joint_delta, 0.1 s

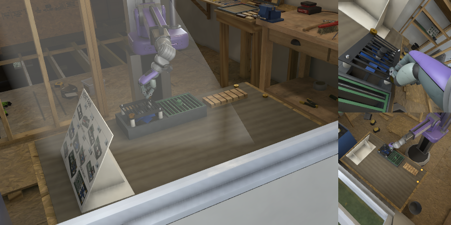R joints 5 85 91 -38 -81 89, 641 -168 119, 3 -2 -100, 2 -100 2, 0, tips 27 55 113, 17 55 121, 7 33 70, -8 28 64, -17 31 56. Torso joints 691. Base. Camera 2174 -435 870, -85 20 -48, 27 96 -7

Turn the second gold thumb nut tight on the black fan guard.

R498500498505494498500t495491502i501492498m499501508r500501506l500500508 B500500500
